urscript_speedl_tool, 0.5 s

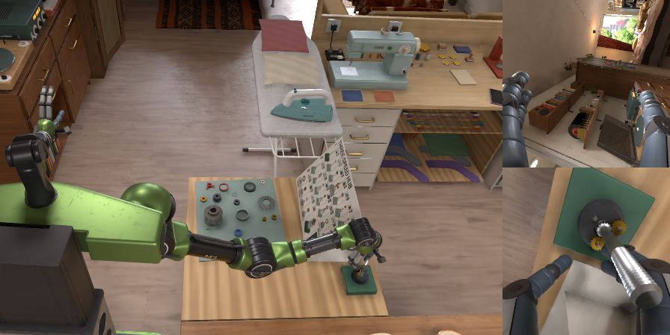R 493 1380 902, 0 100 0, -86 0 -51, 34, tips 0 -26 146, 12 26 147, -12 25 146. L -627 1028 1281, 3 -32 95, 1 95 32, 126, tips 0 75 145, 12 -74 147, -12 -74 147. Base. Camera 2203, 5 71 70, 100 -7 0

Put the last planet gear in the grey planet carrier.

speedl(in_tool([0.004, -0.016, 0.000, 0.00, 0.00, 0.00]), a=5) # right
rq_move(186) # right
set_thumb([0.000, 0.000, 0.000]) # right
set_index([0.000, 0.000, 0.000]) # right
set_middle([0.000, 0.000, 0.000]) # right
speedl(in_tool([0.000, 0.000, 0.000, 0.00, 0.00, 0.00]), a=5) # left
rq_move(0) # left
set_thumb([0.000, 0.000, 0.000]) # left
set_index([0.000, 0.000, 0.000]) # left
set_middle([0.000, 0.000, 0.000]) # left
set_base([0.000, 0.000, 0.000])
